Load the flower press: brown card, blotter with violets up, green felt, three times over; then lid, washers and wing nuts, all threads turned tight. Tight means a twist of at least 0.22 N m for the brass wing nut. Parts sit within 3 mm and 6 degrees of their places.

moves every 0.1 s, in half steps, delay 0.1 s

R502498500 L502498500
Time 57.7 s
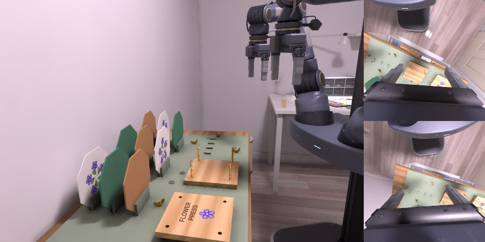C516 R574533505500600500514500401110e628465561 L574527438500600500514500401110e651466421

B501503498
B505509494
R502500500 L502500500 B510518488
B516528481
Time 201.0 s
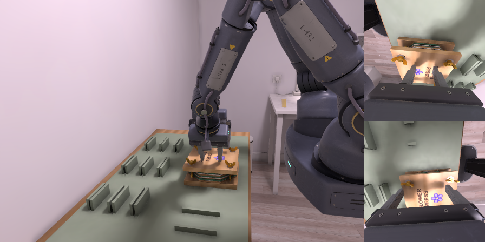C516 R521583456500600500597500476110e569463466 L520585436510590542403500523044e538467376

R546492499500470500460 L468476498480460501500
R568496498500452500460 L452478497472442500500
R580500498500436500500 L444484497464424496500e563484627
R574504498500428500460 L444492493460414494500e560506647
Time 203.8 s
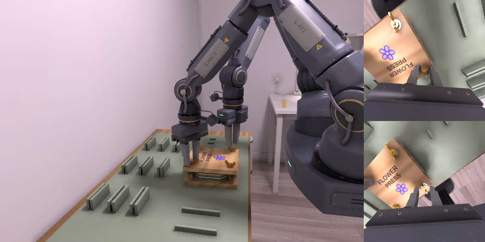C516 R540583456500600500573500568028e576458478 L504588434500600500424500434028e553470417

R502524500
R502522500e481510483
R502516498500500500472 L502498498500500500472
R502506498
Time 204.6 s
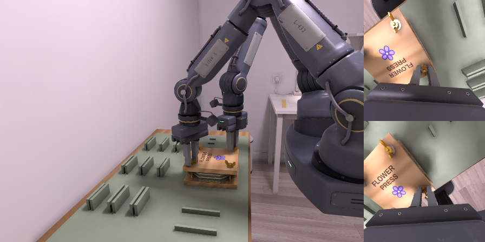C516 R540588456500600500573500568013e572460475 L504588434500600500425500434013e553470417

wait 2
R502498500500502500500 L502500500500502502500
R502498500500514500500 L502500500500514502500
R502498500500532500500 L502500500500532500500
R502500500500556500500 L502500500500556500500
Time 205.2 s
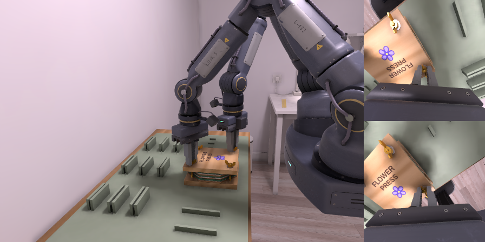C516 R540588456500600500575500566013e572460475 L504588434500600500423500437013e553470417

R500500500500578500500 L502500498500578500500e481498475
R500500500502584500500 L502500498500584500500
R500498500502580500500 L502500498500580500500
R500498502500558502500 L502500498500558498500
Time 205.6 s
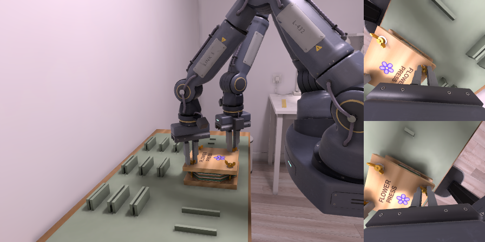C516 R540588456500600500596500527013e573459470 L504588434500600500403500477013e550469413

R498498504500536502500 L504500496500534498500
L504500496500516500500
R498498504502510500500
hold
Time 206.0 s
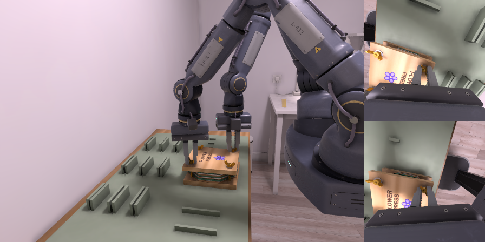C516 R541588455500600499600500501014e574459467 L504588434500600501400500502013e548469410

hold
R498498504500506502519 L504500496500506500519
hold
hold
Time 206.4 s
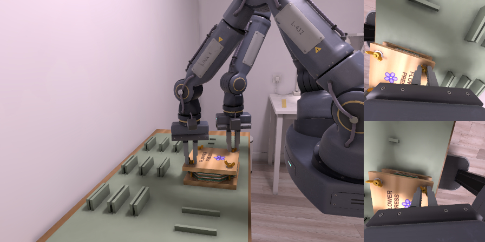C516 R541588455500600499600500500014e574459467 L504588434500600501400500503013e548469409

hold
hold
R502500500
R504498500 L502496500
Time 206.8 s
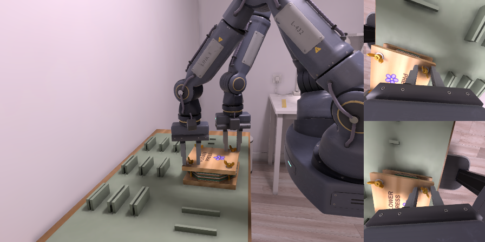C516 R540588456500600500600500498033e574459467 L504588434500600500400500505032e548469409

R504486500 L502484500
R502474500 L504474498
R498472506500498500500 L506470492500498500500
R489478517500494500496 L515476481500492500496
